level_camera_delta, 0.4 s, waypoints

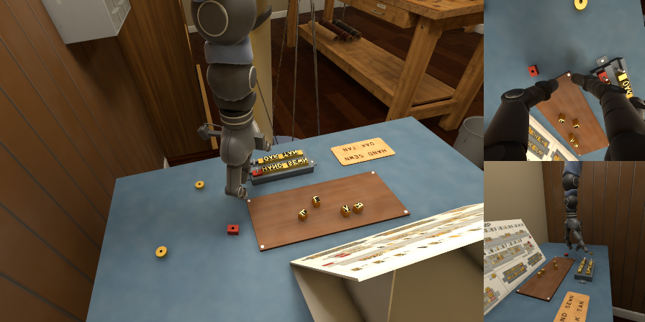R -35 446 402, 0 100 1, 36 -1 93, 73, tips 0 -22 177, 15 21 178, -15 125 156. Base. Camera 528, -7 68 73, 100 10 0

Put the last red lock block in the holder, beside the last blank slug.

R474515435499511500499t500499500i500500500m500501499 B500500500
